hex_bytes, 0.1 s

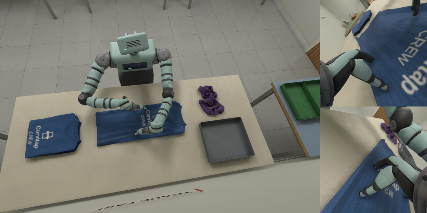R -87 1177 475, 0 100 0, 99 0 16, 78, tips 12 -6 104, 18 85 105, 3 84 106. L -56 1177 291, 0 100 0, 99 0 15, 79, tips 13 6 105, 17 -85 105, 4 -85 106. Base. Camera 1202, 6 92 40, 100 -6 0

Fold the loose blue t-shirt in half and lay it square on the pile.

8017FF81C8008008000918008008008008008008008008008007FF81C800800800044800800800800800800800800800800800800
